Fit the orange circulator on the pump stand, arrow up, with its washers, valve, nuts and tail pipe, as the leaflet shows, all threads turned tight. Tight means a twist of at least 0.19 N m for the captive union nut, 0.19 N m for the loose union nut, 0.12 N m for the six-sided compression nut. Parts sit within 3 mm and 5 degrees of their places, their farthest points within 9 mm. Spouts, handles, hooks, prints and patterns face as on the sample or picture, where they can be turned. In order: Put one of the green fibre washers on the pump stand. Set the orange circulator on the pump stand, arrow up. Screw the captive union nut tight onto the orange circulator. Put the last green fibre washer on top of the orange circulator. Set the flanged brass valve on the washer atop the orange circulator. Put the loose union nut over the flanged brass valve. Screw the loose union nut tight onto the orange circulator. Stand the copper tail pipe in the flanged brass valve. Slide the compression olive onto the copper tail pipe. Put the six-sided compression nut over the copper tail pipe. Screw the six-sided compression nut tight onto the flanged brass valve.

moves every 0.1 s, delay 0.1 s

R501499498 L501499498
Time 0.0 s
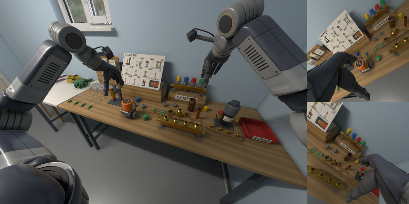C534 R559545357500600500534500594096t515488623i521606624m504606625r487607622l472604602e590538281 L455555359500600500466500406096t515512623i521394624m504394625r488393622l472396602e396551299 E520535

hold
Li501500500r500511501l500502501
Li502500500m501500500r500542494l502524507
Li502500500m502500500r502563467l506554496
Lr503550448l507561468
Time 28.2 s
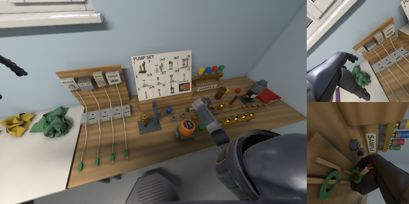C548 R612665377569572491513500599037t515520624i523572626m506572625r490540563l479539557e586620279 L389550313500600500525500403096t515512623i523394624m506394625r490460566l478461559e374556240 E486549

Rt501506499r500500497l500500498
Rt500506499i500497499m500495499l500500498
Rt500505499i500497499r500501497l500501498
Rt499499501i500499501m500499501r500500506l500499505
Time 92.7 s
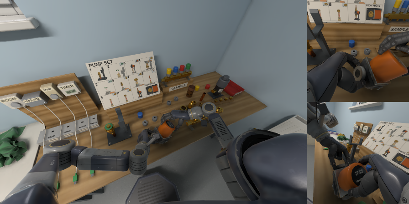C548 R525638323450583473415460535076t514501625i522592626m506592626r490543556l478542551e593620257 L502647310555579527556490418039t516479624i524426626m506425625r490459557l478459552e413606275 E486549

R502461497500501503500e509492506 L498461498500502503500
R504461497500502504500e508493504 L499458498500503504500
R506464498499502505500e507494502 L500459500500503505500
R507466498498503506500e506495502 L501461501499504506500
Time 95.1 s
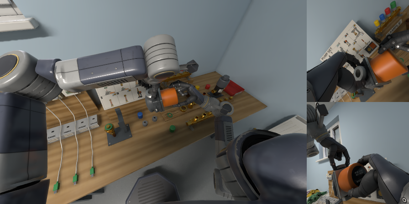C548 R524586335402518495483429568076t513500624i523591626m506591626r490543556l478542551e567632253 L498575332487599500519503402039t518480624i525426626m506426625r490457556l478458551e432534297 E486549

R488510510497506511500e466506494 L493496519498506511500e508496500
R489508508498505510500e476503495 L494496516499505510500e508497500
R494503503499503506500e488502497 L496495509500503506500e505498500
R498499499t507542495e498501499 L498495502e501499500
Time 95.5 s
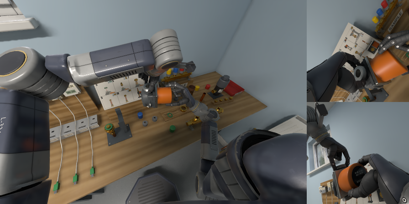C548 R519590340400503502499430571076t513500624i523590626m506591626r490543556l478542551e556634250 L496575339473596498511502401039t518480624i525426626m506426625r490457556l478458551e436533297 E486549

Re503500500 Le499499500
hold
hold
Lt499462486
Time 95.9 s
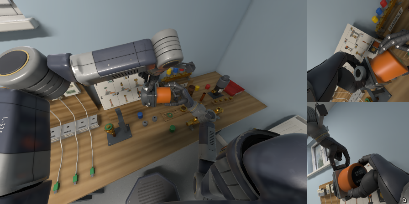C548 R519590341400502503501430572076t514500624i523590626m506591626r490543556l478542551e554634250 L495575340471596499510502400039t517480624i525426626m507426625r490457556l478458551e436533297 E486549

B500501508
B500503522
B500505538
B500507551
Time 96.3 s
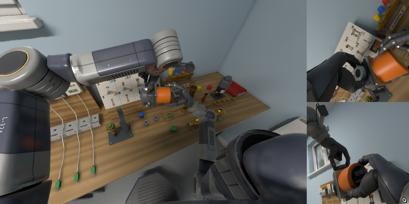C548 R519590341400502503501430572076t514500624i523590626m506591626r490543556l478542551e554634250 L495576341471596499510502400039t517480624i525426626m507426625r490457556l478458551e435533297 E486549

B500508561
B500509566
B500509568
B500509567
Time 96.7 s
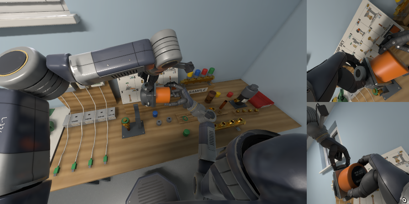C549 R518590341400502503501430572076t514500624i523590626m506591626r490543556l478542551e555634250 L495576341471596499510502401039t517480624i525426626m507425625r490457556l478458551e436533297 E486549

B500508561
B500507552
B500506540
B500504525
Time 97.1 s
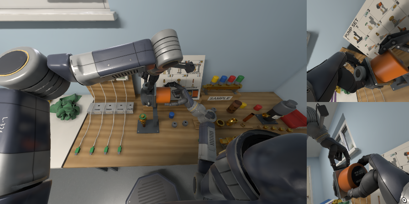C548 R519590341400502503501430572076t514500624i523590626m506591626r490543556l478542551e555634250 L495575341471596499510502401039t517480624i525426626m507425625r490457556l478458551e436533297 E486549

B500501510
hold
hold
hold
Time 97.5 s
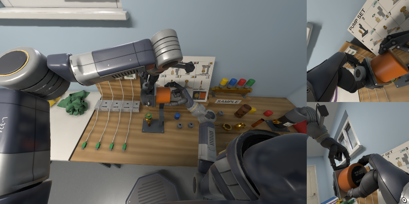C548 R519590341400502503501430572076t514500624i523590626m506591626r490543556l478542551e555634250 L495575341472596499510502401039t517480624i525426626m507425625r490457556l478458551e436533297 E486549

hold
hold
R495510496 L496509497500500500500
R494523496500500501500 L495522496500500501500t498462486
